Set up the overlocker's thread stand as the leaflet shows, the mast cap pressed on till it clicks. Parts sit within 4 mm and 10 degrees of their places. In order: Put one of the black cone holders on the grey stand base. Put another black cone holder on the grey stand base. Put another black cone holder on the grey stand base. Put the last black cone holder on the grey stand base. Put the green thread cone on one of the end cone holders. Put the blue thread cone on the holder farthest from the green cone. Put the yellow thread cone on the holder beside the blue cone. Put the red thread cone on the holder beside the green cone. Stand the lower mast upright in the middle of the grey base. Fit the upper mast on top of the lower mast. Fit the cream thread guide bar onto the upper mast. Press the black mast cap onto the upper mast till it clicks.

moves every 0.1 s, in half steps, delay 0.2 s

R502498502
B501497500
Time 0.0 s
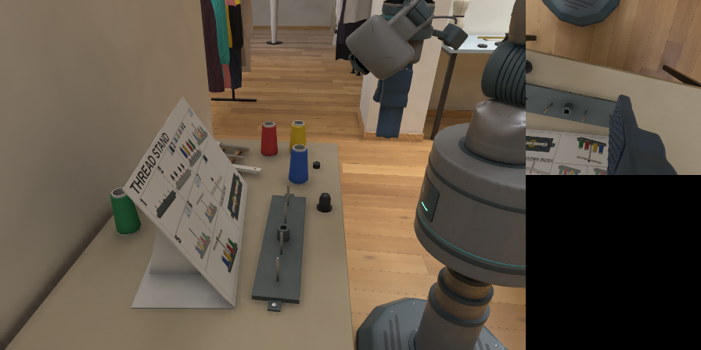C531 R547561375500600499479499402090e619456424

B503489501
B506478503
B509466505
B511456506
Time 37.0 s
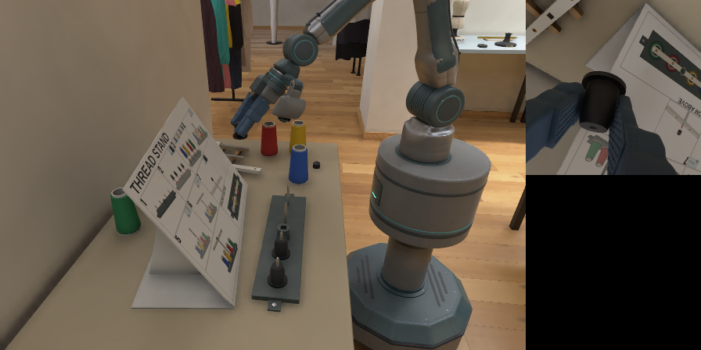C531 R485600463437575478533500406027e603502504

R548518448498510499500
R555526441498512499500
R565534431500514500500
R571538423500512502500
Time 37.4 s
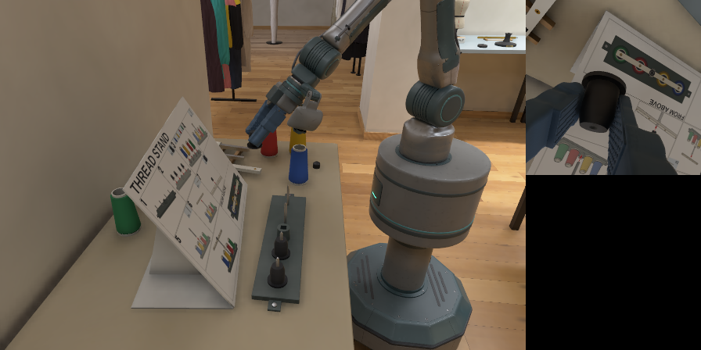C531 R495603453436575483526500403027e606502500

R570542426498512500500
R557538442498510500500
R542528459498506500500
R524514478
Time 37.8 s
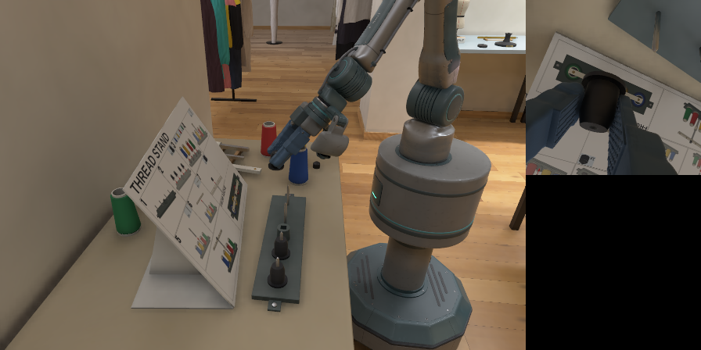C531 R510613436434575490516500401027e606503492

R511502492498502500500
hold
R502498502500500500500
hold
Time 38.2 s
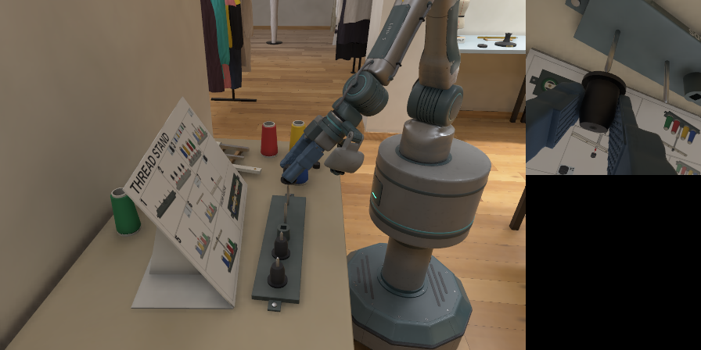C531 R513615433434575490514499401027e606504490

R499506504
R499516504500500498500
R499522504
R502520502
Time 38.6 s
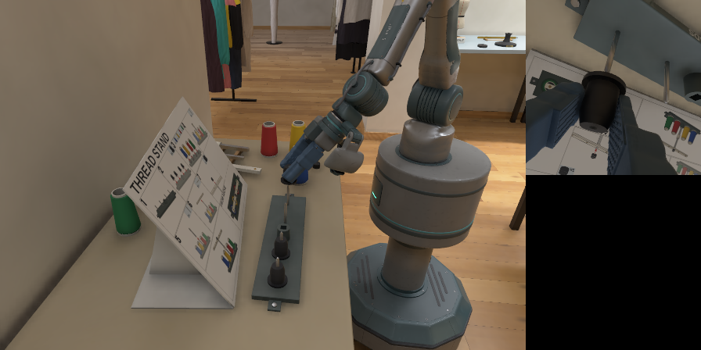C531 R513616433434575490514500401027e605504489

R504524503
R504534503
R502548502
R502554502
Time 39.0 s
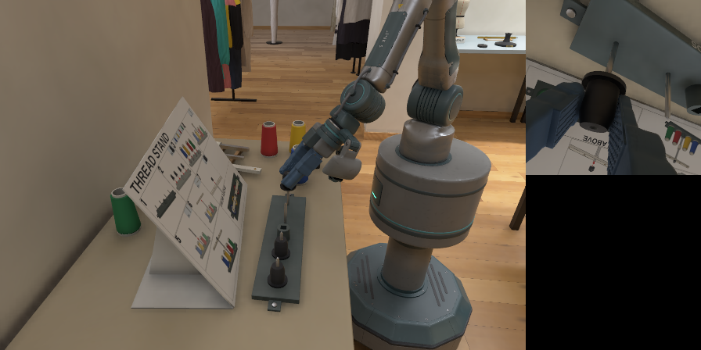C531 R513622433435575490514500401027e602506486

R502546502
R502532502498500500500
R504516503
hold
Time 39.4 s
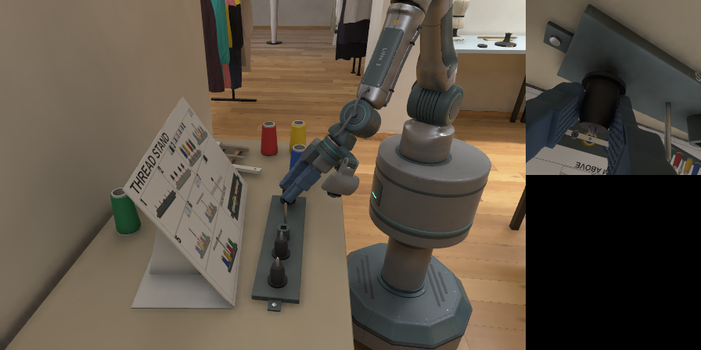C531 R512632433435575490514500401027e597509481

hold
R502498500
hold
R502498502500500500513
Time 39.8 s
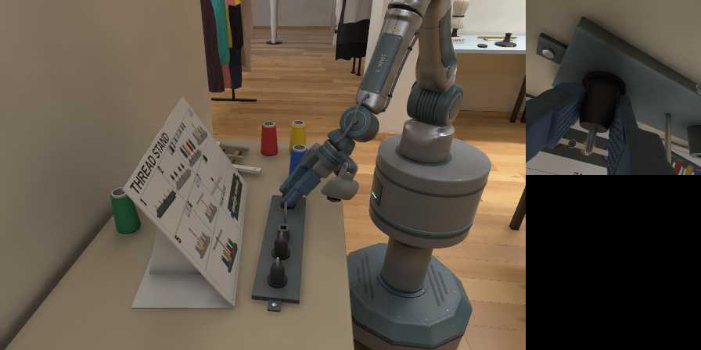C531 R513634433435575490514499401027e596510481

R502498502
hold
hold
hold
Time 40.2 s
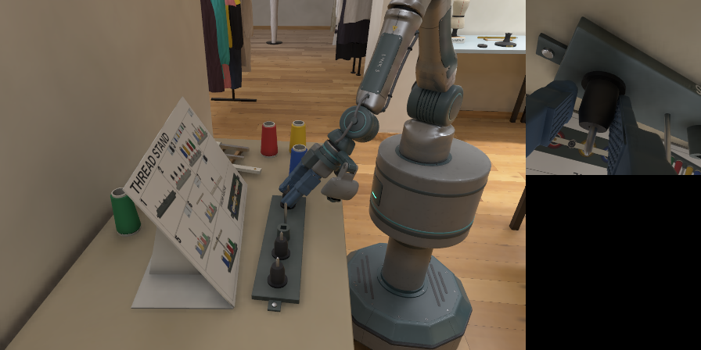C531 R513634433435576490514499401040e596510481

hold
R514482502
R528466500
R542450502502500500500
R546444505506500501500
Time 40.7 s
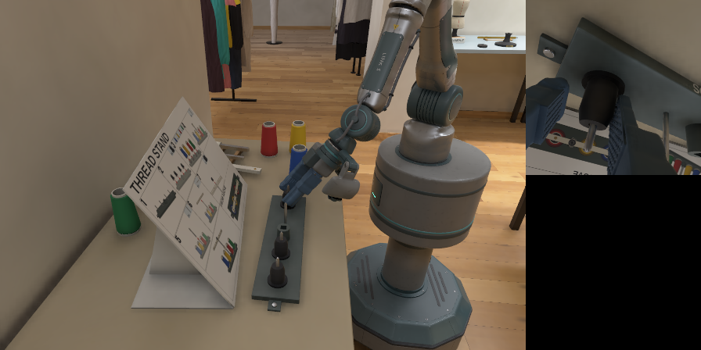C531 R515631433435576490514499401040e599508483

R533450511516500500500
R513462520529502498500
R493470531535504494500
R481472539535504486506
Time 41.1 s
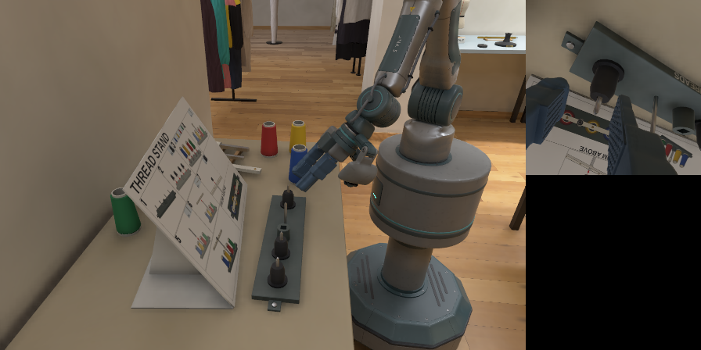C531 R521621435435576498514510401040e607504487

R470470551532506480500
R462472558529506475500
R456474561522504470500
R450476562517502464500
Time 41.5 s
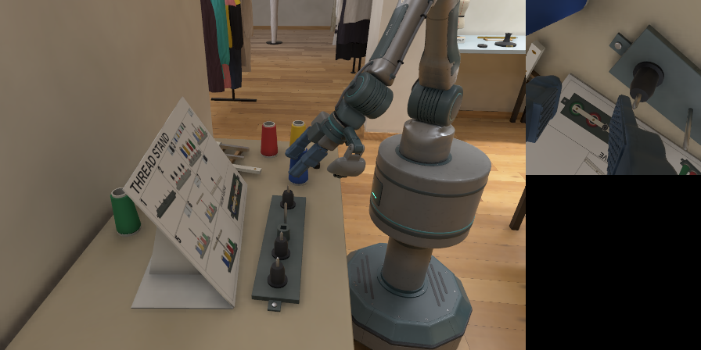C531 R515616445446582519513530406046e603505487

R446478563511500463500
R446482563505496462500
R446484562496490463500
R445486557490488466500
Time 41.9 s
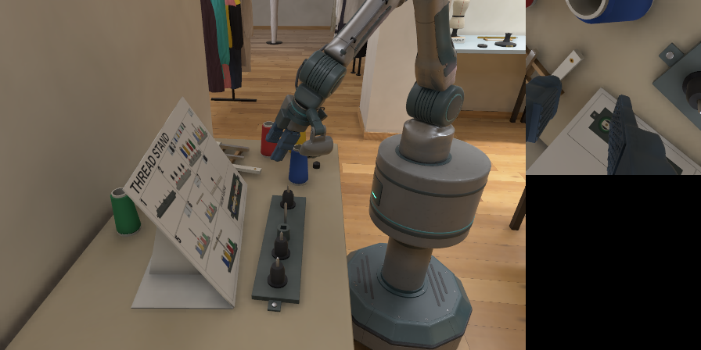C531 R504612457468591525522533408046e594508489

R444490551486484470500
R445494546481482475500
R447496541477480479500
R445498536474478483500
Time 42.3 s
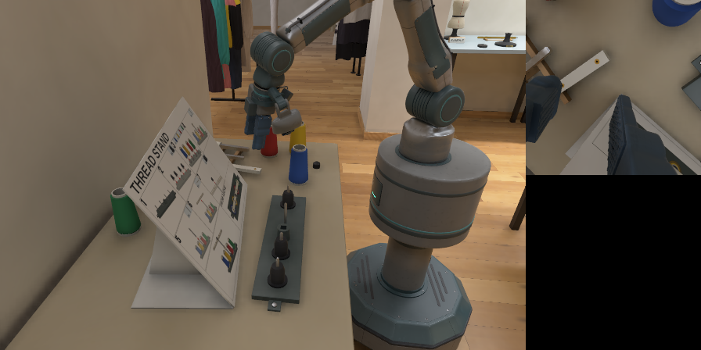C531 R492610468488598514538517409046e582512494

R447502530473476487500
R448504526472474493500
R450504520471474498500
R450506517471474500500
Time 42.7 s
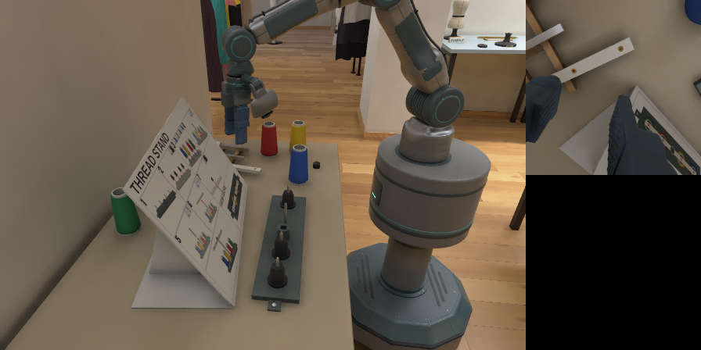C531 R481611474498600494554496416046e571518500

R450508513470474503500
R451510511471474507500
R452508507472474509500
R453510506473474512500
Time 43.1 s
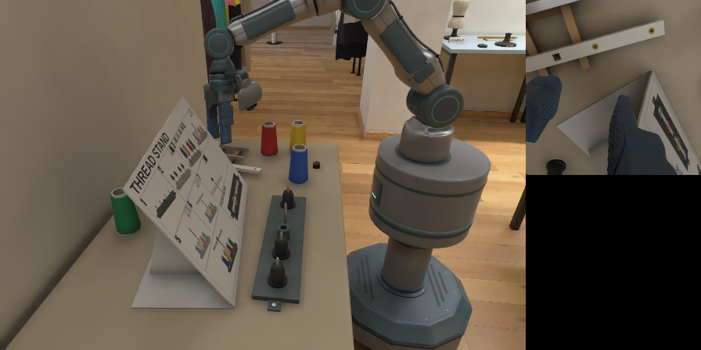C531 R470613477500596473569481430046e561525506

R453510503473476515500
R453512501472476516500
R454510500474476518500
R455512500474478519500
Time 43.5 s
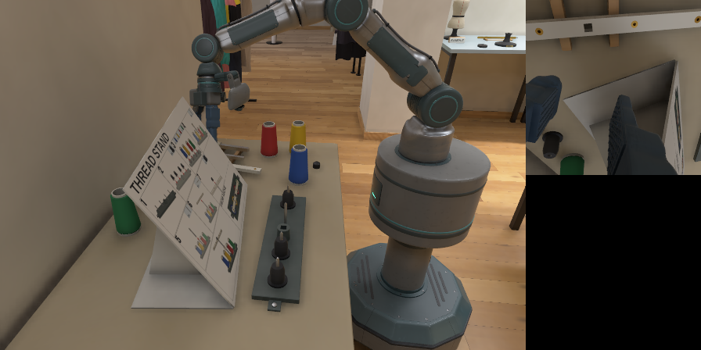C531 R459616477498588453583476451046e553533511

R455512498475478521500
R456512498476478524500
R456512496476480524500
R458512498478482524500
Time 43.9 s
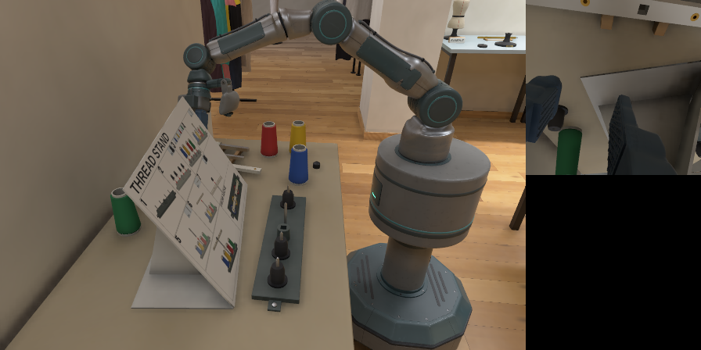C531 R450619477495580440592481467046e546543516

R459512498478482527500
R461510498481484527500
R471508499485488521500
R481504498489492515500
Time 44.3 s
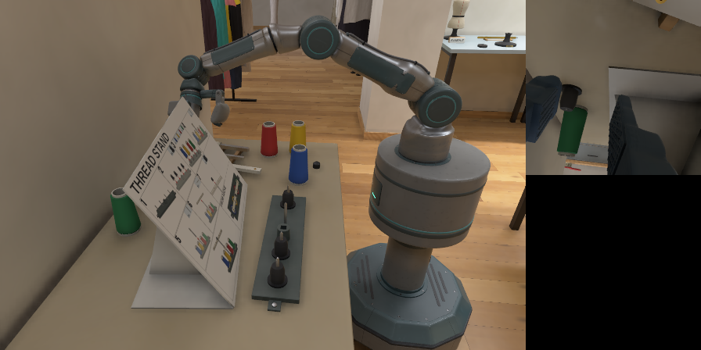C531 R441621477490569428598494481046e540553519

R492500499493496507500
hold
hold
hold
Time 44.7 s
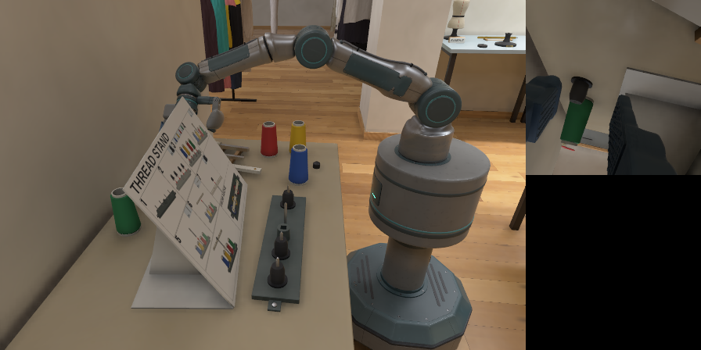C531 R438622476489564424599500486046e538558520

hold
R502498500
hold
R502498500
R502498500
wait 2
B502504500
B507516500
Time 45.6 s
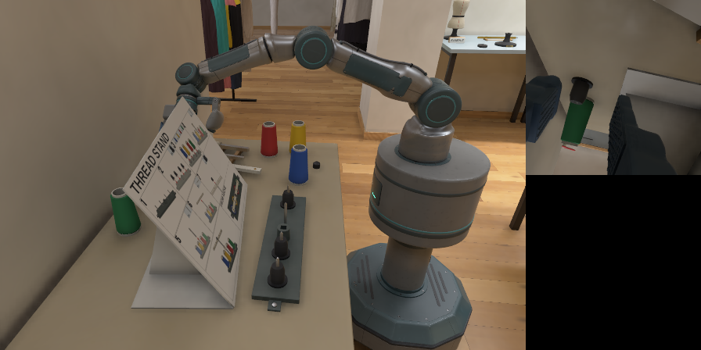C531 R438623476489564424599499485046e538558520

B513530500
B518541500
B518541500
B515533499
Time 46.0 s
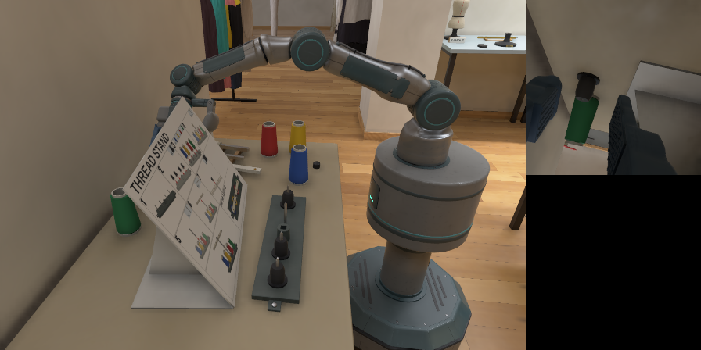C531 R432623466489564424599499485046e532558511

B508518500
hold
hold
hold
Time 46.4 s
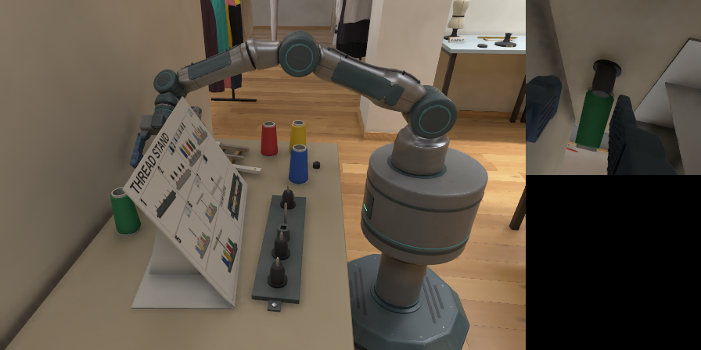C531 R427623458489564424599499486046e527558502

hold
hold
hold
R502508486
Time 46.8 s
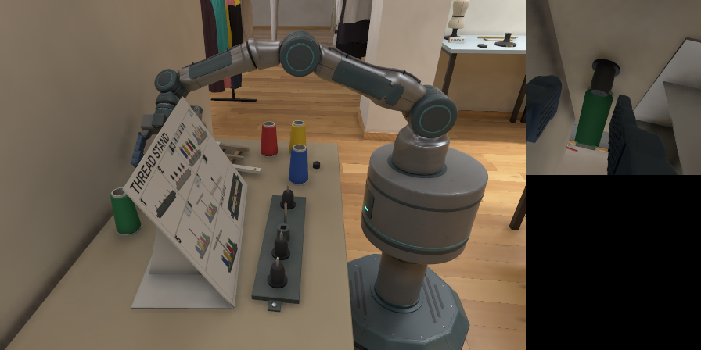C531 R427623458489564424599499485046e526558502

R499520468
R498534450500500502500
R497538444
R496540448
R496536456
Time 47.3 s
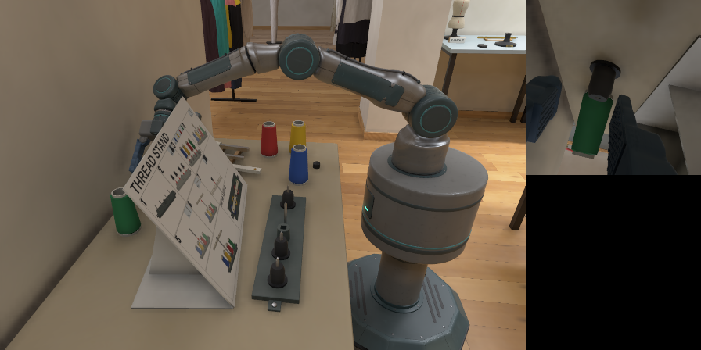C531 R426628451489564424599500486046e525561498

R495526468
R496516476
R500506488
hold
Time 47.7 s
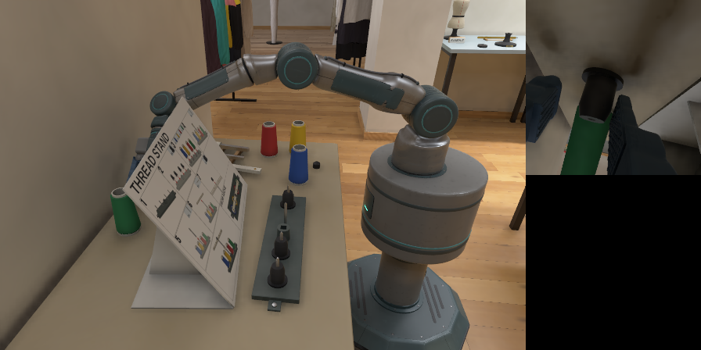C531 R425635442489564424599500485046e523566494

hold
R502496502500500500460
R502496502500500500460
R502498502500500500460
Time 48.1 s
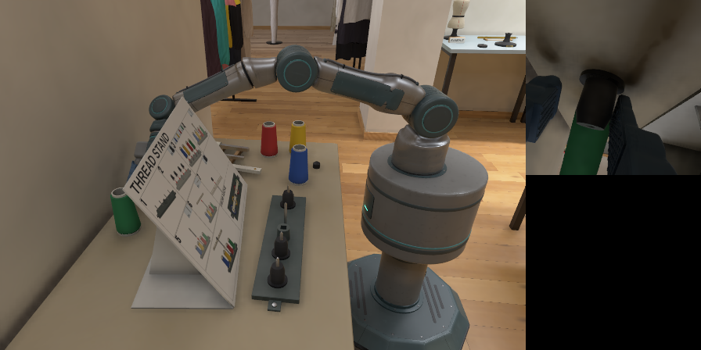C531 R425636441489564424599500485046e523566494

R502498502500500500460
R502498502500500500472
hold
hold
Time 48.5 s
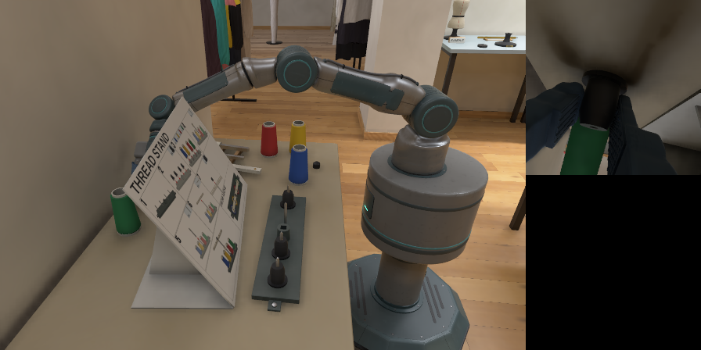C531 R425636441489564424599500485027e523566494

hold
R504484516
R509470533
R514458565
R519458588
R524458604500502500500
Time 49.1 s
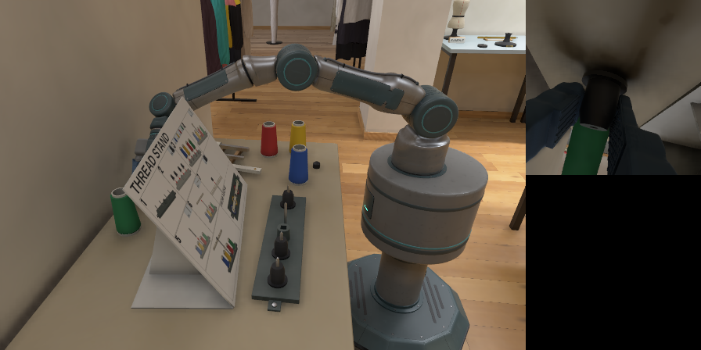C531 R425632446489564424599500485027e525562497

R532458602502504500500
R543454590506514497500
R551452577510524496500
R556454556511532496500
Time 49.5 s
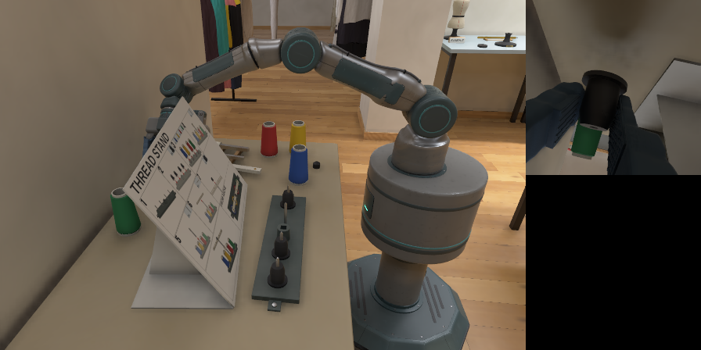C531 R431623468485565425598500480027e531550507

R556458539511536495500
R554462531513536494500
R554462528512536493500
R554464525512536492500
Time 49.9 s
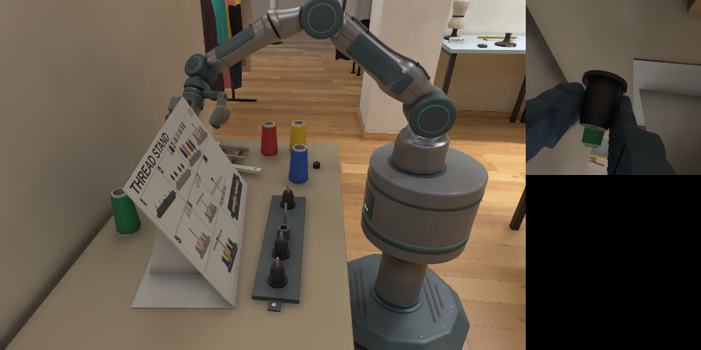C531 R441616477471570434591499460027e547528507

R557464518512538493500
R560466508510538493500
R564468499510538493500
R569472487509536492500
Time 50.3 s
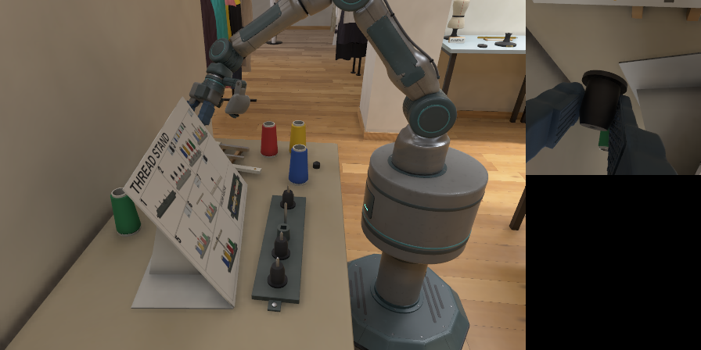C531 R454608482458576451575499434027e565514504

R572474475508536491500
R580478463506538490500
R583482453504538491500
R584486447504536493500
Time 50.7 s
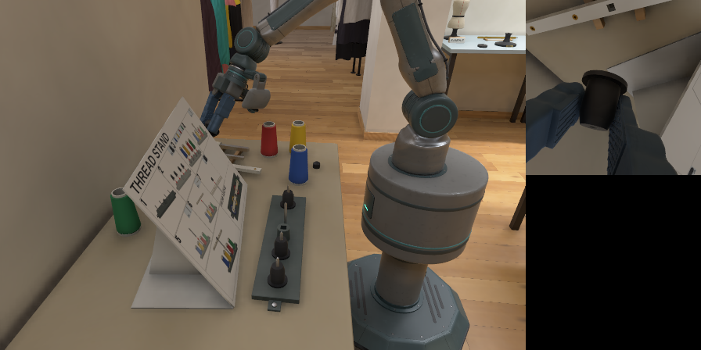C531 R466604479452581466557500418027e583504497

R582490447504534493500
R573494444503532495500
R565498442503530499500
R556504437501526503500
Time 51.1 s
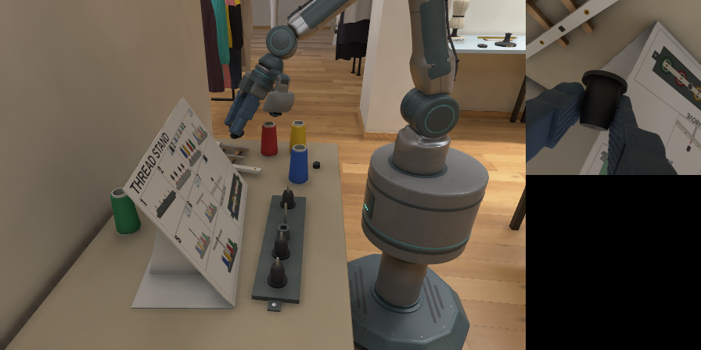C531 R483601468449584481535500406027e599500493

R547508432500520506500
R538514427500518510500
R531516423499514512500
R527520418499512516500
